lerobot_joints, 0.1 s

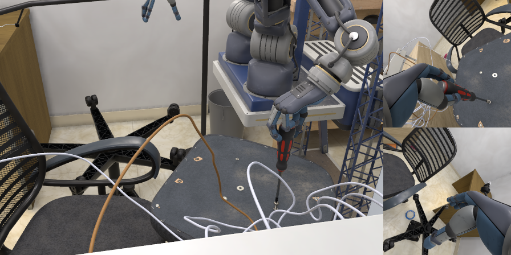R joints -19 -14 11 132 -29 32 50, 521 8 951, 0 0 -100, 100 0 0, 81, tips 13 -10 103, 18 89 104, 3 90 105, -11 90 102. L joints 52 30 -46 105 -114 -72 56, 338 581 865, 4 2 -100, -100 -7 -4, 21, tips 13 -20 104, 20 -53 105, 5 -55 105, -8 -36 47. Torso joints 360. Camera 650 1224 1289, -16 -84 -51, -98 18 1
{"right_j1.pos": -18.5, "right_j2.pos": -13.8, "right_j3.pos": 10.6, "right_j4.pos": 131.8, "right_j5.pos": -28.7, "right_j6.pos": 32.1, "right_j7.pos": 50.0, "right_grip.pos": 100, "right_thumb_x.pos": 12.5, "right_thumb_y.pos": -10.3, "right_thumb_z.pos": 103.3, "right_index_x.pos": 17.8, "right_index_y.pos": 89.0, "right_index_z.pos": 104.3, "right_middle_x.pos": 3.3, "right_middle_y.pos": 89.6, "right_middle_z.pos": 105.3, "right_ring_x.pos": -10.6, "right_ring_y.pos": 89.9, "right_ring_z.pos": 102.2, "left_j1.pos": 52.5, "left_j2.pos": 29.6, "left_j3.pos": -45.8, "left_j4.pos": 105.4, "left_j5.pos": -114.2, "left_j6.pos": -72.3, "left_j7.pos": 56.2, "left_grip.pos": 26, "left_thumb_x.pos": 12.7, "left_thumb_y.pos": -20.0, "left_thumb_z.pos": 104.1, "left_index_x.pos": 19.5, "left_index_y.pos": -52.8, "left_index_z.pos": 104.8, "left_middle_x.pos": 5.5, "left_middle_y.pos": -54.8, "left_middle_z.pos": 104.8, "left_ring_x.pos": -8.3, "left_ring_y.pos": -36.4, "left_ring_z.pos": 47.4, "t1.pos": 359.5}

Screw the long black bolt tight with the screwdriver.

{"right_j1.pos": -18.6, "right_j2.pos": -13.9, "right_j3.pos": 10.5, "right_j4.pos": 131.8, "right_j5.pos": -28.6, "right_j6.pos": 32.1, "right_j7.pos": 49.9, "right_grip.pos": 100, "right_thumb_x.pos": 12.5, "right_thumb_y.pos": -10.3, "right_thumb_z.pos": 103.3, "right_index_x.pos": 17.8, "right_index_y.pos": 89.0, "right_index_z.pos": 104.3, "right_middle_x.pos": 3.3, "right_middle_y.pos": 89.6, "right_middle_z.pos": 105.3, "right_ring_x.pos": -10.6, "right_ring_y.pos": 89.9, "right_ring_z.pos": 102.2, "left_j1.pos": 43.1, "left_j2.pos": 22.7, "left_j3.pos": -50.9, "left_j4.pos": 116.4, "left_j5.pos": -105.5, "left_j6.pos": -51.1, "left_j7.pos": 72.1, "left_grip.pos": 7, "left_thumb_x.pos": 13.8, "left_thumb_y.pos": -42.1, "left_thumb_z.pos": 97.1, "left_index_x.pos": 18.7, "left_index_y.pos": -48.0, "left_index_z.pos": 103.7, "left_middle_x.pos": 4.5, "left_middle_y.pos": -39.4, "left_middle_z.pos": 97.9, "left_ring_x.pos": -8.3, "left_ring_y.pos": -36.5, "left_ring_z.pos": 47.3, "t1.pos": 359.1}
